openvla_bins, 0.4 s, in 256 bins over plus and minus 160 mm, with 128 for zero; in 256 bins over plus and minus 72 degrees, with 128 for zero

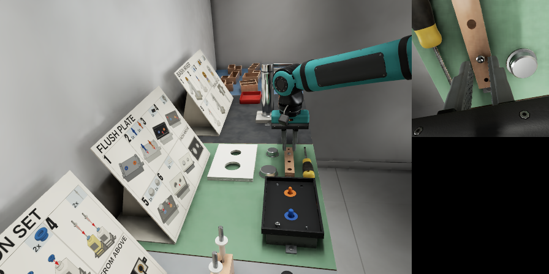R 273 31 991, 11 89 45, -97 -1 24, 20. Camera 552, -10 -89 -45

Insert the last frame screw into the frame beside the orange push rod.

128 137 132 128 128 128 45
